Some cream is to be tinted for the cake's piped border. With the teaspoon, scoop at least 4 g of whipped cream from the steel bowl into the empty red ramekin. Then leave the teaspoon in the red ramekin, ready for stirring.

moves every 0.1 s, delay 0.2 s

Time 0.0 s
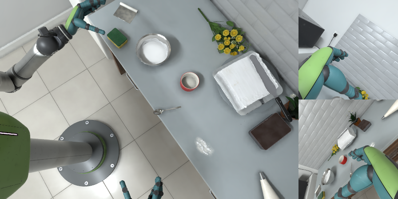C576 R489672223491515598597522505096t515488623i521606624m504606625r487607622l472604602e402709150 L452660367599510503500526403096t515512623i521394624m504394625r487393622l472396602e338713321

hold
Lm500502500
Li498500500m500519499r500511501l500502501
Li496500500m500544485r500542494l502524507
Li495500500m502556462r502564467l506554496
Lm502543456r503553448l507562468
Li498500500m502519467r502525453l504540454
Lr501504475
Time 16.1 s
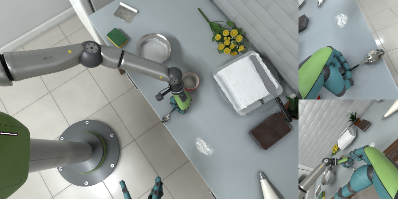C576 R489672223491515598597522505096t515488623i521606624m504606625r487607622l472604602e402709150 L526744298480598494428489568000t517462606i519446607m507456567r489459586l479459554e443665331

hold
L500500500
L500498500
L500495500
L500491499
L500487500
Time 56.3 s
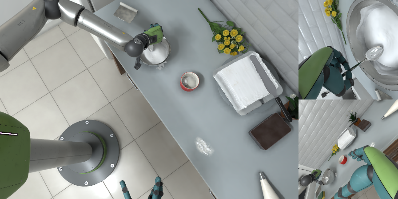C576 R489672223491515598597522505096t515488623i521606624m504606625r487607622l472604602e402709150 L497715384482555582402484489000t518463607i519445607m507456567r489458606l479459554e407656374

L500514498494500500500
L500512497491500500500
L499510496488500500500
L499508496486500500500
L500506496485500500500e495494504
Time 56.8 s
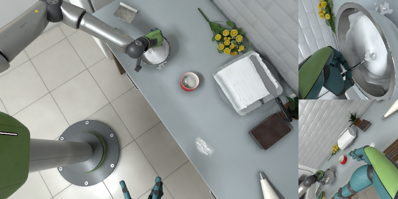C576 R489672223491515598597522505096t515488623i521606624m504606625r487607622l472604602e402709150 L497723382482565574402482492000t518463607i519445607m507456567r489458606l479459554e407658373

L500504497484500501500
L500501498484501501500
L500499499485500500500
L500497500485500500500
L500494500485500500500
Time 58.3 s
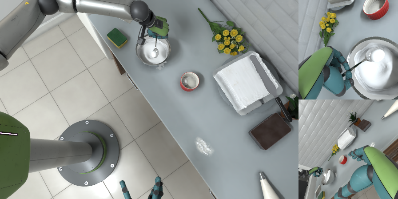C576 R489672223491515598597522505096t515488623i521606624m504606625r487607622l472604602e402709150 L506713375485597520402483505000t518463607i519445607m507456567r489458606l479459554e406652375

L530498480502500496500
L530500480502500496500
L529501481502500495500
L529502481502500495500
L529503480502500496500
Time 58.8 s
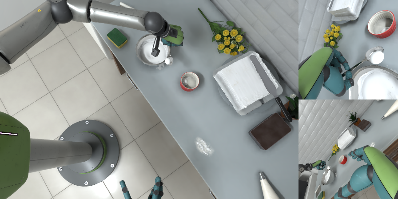C576 R489672223491515598597522505096t515488623i521606624m504606625r487607622l472604602e402709150 L523712364492597523401491505000t518463607i519445607m507456567r489458606l479459554e419654367

L529504480502500496500
L529505481502500496500
L527506482501500496500
L522506485501500496500
L517505489501500497500
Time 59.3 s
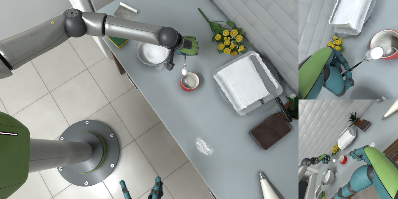C576 R489672223491515598597522505096t515488623i521606624m504606625r487607622l472604602e402709150 L539714353499597526400497504000t518463607i519445607m507456567r489458606l479459554e432656354

L512504492501500498500
hold
L501501499
L500500500
hold
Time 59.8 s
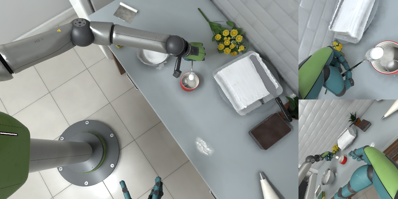C576 R489672223491515598597522505096t515488623i521606624m504606625r487607622l472604602e402709150 L545716350502596527400500504000t518463607i519445607m507456567r489458606l479459554e436657348

hold
L500499499503500500500
L500498498506500500500
L501496496510500500500
L500496495514500501500e505494496
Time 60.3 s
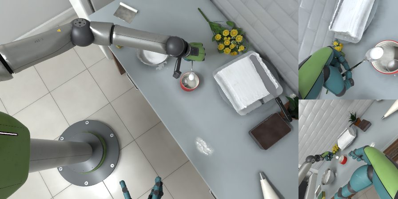C576 R489672223491515598597522505096t515488623i521606624m504606625r487607622l472604602e402709150 L545716350502595530400500504000t518463607i519445607m507456567r489458606l479459554e436657348

L501495493516501501500e507494494
L501495493517500500500e507496491
L501496491518500500500
L501495491518500501500
L501496490518500501500
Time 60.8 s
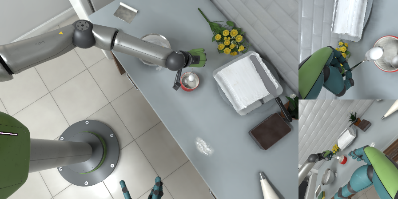C576 R489672223491515598597522505096t515488623i521606624m504606625r487607622l472604602e402709150 L545713347501581558400499505000t518463607i519445607m507456567r489458607l479459554e440655344

L500497490518500500500
L500498489518500500500
L501499489518500501500
L501500488518500501500
L501501487518500501500
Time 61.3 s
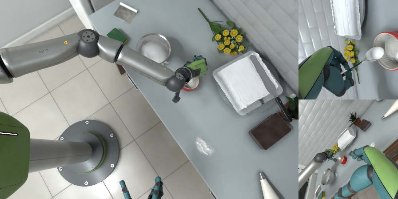C576 R489672223491515598597522505096t515488623i521606624m504606625r487607622l472604602e402709150 L545710342501557582400496504000t518463607i519445607m507456567r489458607l479459554e445656334

L501502487518500501500
L501504488517500500500
L500507490514500500500
L500509493510500500500
L500509495506500500500
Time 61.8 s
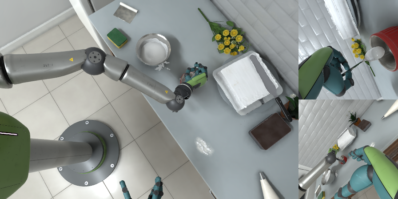C576 R489672223491515598597522505096t515488623i521606624m504606625r487607622l472604602e402709150 L546711336500529596400494502000t518463607i519445607m507456567r489458607l479459554e448661320

L500509497503500500500
L500508499
L500506500501500500500
L500503500
hold
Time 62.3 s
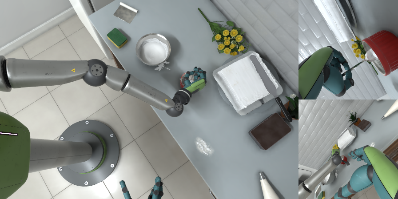C576 R489672223491515598597522505096t515488623i521606624m504606625r487607622l472604602e402709150 L546715335500523597400494501000t518463607i519445607m507456567r489458607l479459554e448665313

L500501500
hold
hold
L500499501
L500498502499500500500
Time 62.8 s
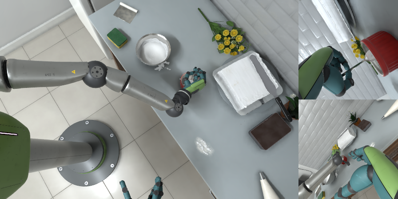C576 R489672223491515598597522505096t515488623i521606624m504606625r487607622l472604602e402709150 L546716335500522597400494501000t518463607i519445607m507456567r489458607l479459554e448665312

L500497503
L500495504499500500500
L500493506498500500500
L500491508496500500500
L500489507495500500500e500487518
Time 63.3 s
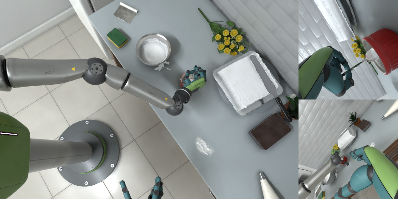C576 R489672223491515598597522505096t515488623i521606624m504606625r487607622l472604602e402709150 L546714337500524597400494502000t518463607i519445607m507456567r489458607l479459554e448664316

L499488506494500500500
L500488505494500500500
L500490505494500500500
L500493503496500500500
hold
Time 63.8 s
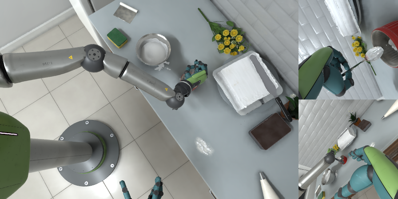C576 R489672223491515598597522505096t515488623i521606624m504606625r487607622l472604602e402709150 L546708339500534594400495502000t518463607i519445607m507456567r489458607l479459554e448659324

hold
L500500500
hold
hold
hold
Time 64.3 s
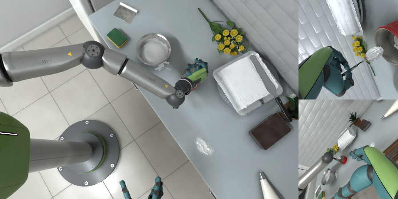C576 R489672223491515598597522505096t515488623i521606624m504606625r487607622l472604602e402709150 L546707340500536593400495502000t518463607i519445607m507456567r489458607l479459554e447657327

hold
hold
hold
L500501501497500500500
L499501503494500500500
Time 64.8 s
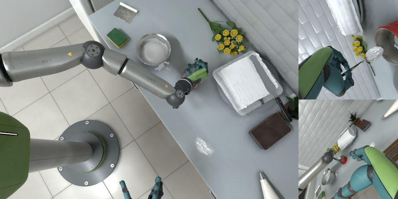C576 R489672223491515598597522505096t515488623i521606624m504606625r487607622l472604602e402709150 L546707340500536593400495502000t518463607i519445607m507456567r489458607l479459554e447657327

L499502506491500500500
L499504508487499500500
L498505509484499500500
L498506509484500500500
L498507510483500500500
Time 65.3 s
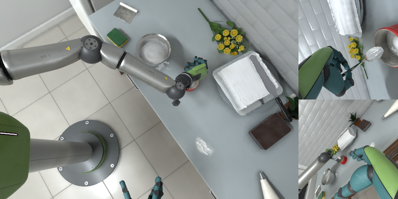C576 R489672223491515598597522505096t515488623i521606624m504606625r487607622l472604602e402709150 L545709343500551586400495502000t518463607i519445607m507456567r489458607l479459554e446656331

L499507509483500500500
L499507508483500499500
L498508507483499499500e492498514
L498508507484499500500
L499507506486500500500
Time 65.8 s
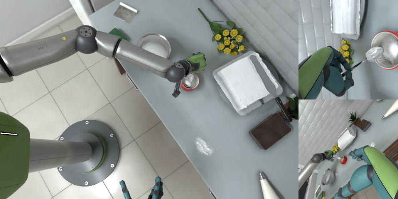C576 R489672223491515598597522505096t515488623i521606624m504606625r487607622l472604602e402709150 L544715347500578563400497503000t518463607i519445607m507456567r489458607l479459554e440656342

L499506504489500500500
L499504502492500500500
hold
L500500501
hold
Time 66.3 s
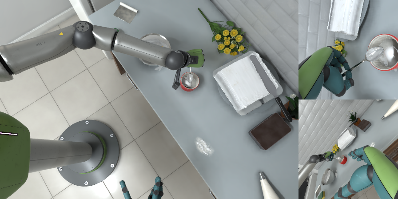C576 R489672223491515598597522505096t515488623i521606624m504606625r487607622l472604602e402709150 L544718348499588548400497504000t518463607i519445607m507456567r489458607l479459554e438657345

hold
L498497501
L496493503
L493487506
L489484509501500501500
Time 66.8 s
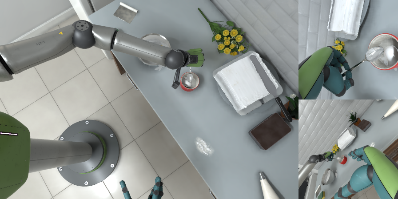C576 R489672223491515598597522505096t515488623i521606624m504606625r487607622l472604602e402709150 L543716349500587549400497504000t518463607i519445607m507456567r489458607l479459554e437656347

L485484513502499502500
L482484515503498502500
L478485518504498503500
L474487521505498504500
L473490521506498504500
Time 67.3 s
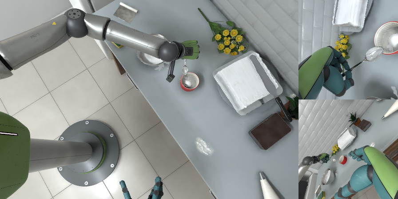C576 R489672223491515598597522505096t515488623i521606624m504606625r487607622l472604602e402709150 L535708355497585552400495502000t518463607i519445607m507456567r489458607l479459554e433653354

L473492521506498504500
L473494522506497504500e484491517
L472495523507497504500
L471497522507497504500
L471498522506497505500
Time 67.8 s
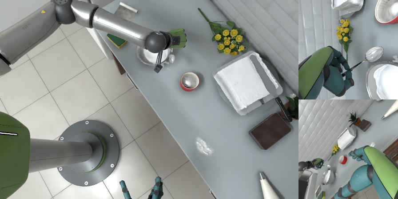C576 R489672223491515598597522505096t515488623i521606624m504606625r487607622l472604602e402709150 L520703368489578561401488496000t518463607i519445607m507456567r489458607l479459554e423649365

L472499522506497504500
L473500521506497504500
L476502519506497504500
L479503517505497503500
L484503512504498502500
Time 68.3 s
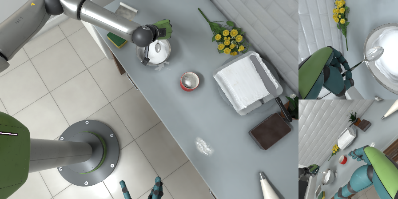C576 R489672223491515598597522505096t515488623i521606624m504606625r487607622l472604602e402709150 L503702381479568570402482489000t518463607i519445607m507456567r489458607l479459554e411647374

L490502508
L495501504501499501500
hold
hold
hold
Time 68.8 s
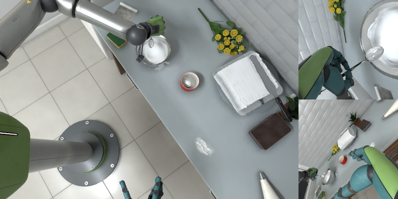C576 R489672223491515598597522505096t515488623i521606624m504606625r487607622l472604602e402709150 L498703385476565572403480486000t518463607i519445607m507456567r489458607l479459554e408647376

L501503499502500500500
L501508499504500500500
L500513499505500500500
L499517499506499500500
L500519498507499500500e508507494
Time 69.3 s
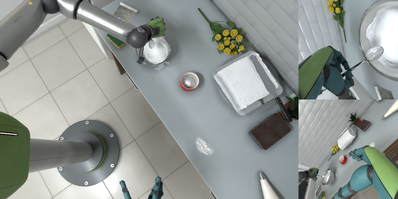C576 R489672223491515598597522505096t515488623i521606624m504606625r487607622l472604602e402709150 L498705385476562575403481485000t518463607i519445607m507456567r489458607l479459554e409648375

L500520498506500500500e508507494
L500518499503500500500
L500518498
L500516498498500500500
L500514498495500500500
